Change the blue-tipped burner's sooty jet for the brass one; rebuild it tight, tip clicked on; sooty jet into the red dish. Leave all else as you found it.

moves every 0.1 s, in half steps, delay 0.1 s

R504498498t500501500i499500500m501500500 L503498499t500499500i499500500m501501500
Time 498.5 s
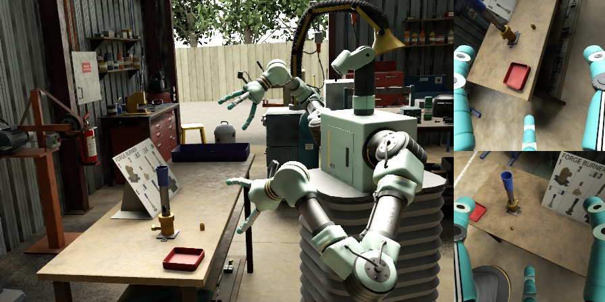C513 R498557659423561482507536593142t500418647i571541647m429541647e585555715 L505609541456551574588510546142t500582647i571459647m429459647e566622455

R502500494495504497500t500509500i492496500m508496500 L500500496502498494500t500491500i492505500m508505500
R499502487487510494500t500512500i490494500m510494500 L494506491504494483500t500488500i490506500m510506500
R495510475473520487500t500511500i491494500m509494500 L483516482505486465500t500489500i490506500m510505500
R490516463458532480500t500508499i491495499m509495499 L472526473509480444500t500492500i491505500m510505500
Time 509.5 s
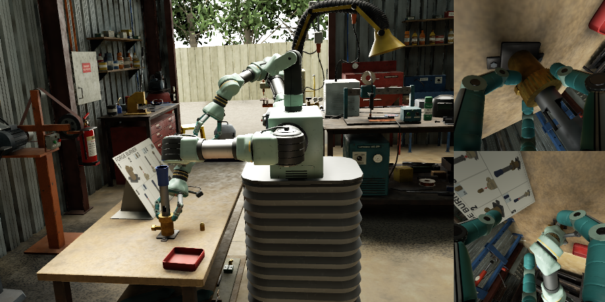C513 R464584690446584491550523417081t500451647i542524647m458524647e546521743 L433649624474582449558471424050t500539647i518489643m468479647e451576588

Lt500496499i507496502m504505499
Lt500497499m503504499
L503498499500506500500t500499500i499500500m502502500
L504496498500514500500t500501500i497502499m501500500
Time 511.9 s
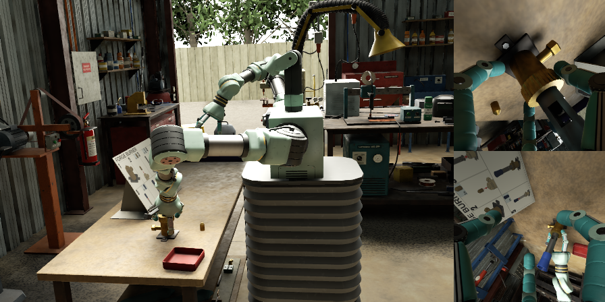C513 R464584690446584491550523417081t500451647i542524647m458524647e546521743 L433649615486582555406472518072t500544647i538478646m462478647e455559527

L493496500501528503500
L496498500500528500500
L498498499500528500500
L499498497501528498500m500500499e503564469
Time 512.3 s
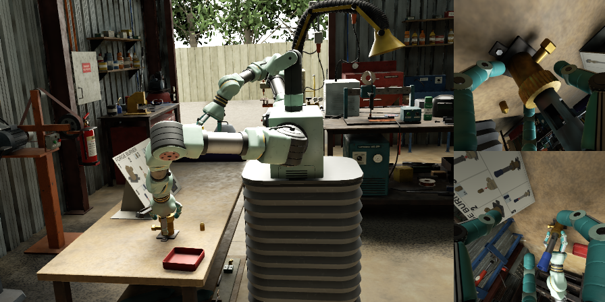C513 R464584690446584491550523417081t500451647i542524647m458524647e546521743 L431649615495582557411471534073t500544647i538478646m462477647e454557530

L499496497500528500500
L498498499500528500500e499556490
L494498501500538500500
Re492500497 L490498501500556500500e492570516
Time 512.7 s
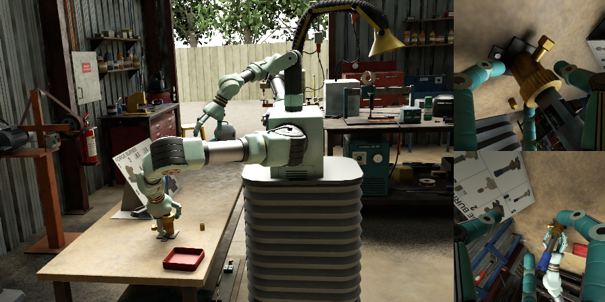C513 R464584690446584491550523417081t500451647i542524647m458524647e546521743 L431649615506582557418472549072t500544647i538478646m462478646e454566526

L486496503500570500500e486576536
Re494500498 L487498506502584501500e479572567
L486500510501592498500e471552605
L491494511503580499500
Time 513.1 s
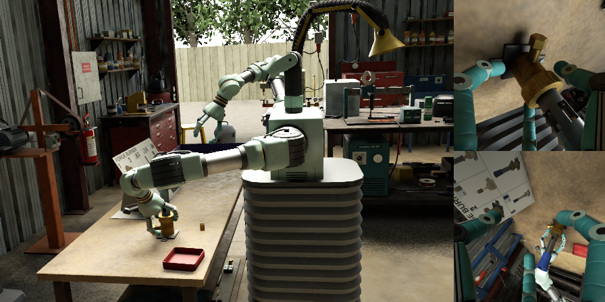C513 R464584690446584491550523417081t500451647i542524647m458524647e546522743 L429649615529582549447472580073t500544647i538478646m462477646e452578531

L497496508501548498500
L503496502500520500500
hold
hold
